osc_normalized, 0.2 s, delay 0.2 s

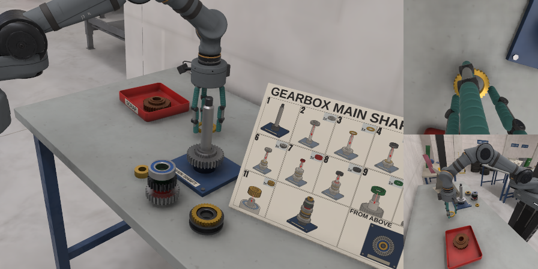R 663 -185 36, 1 -1 -100, -52 -85 0, 63. Camera -102 -951 614, 61 62 -49, 73 -68 5

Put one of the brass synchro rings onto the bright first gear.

[-0.085, -0.087, 0.254, 0.000, 0.000, 0.000, 0.15]
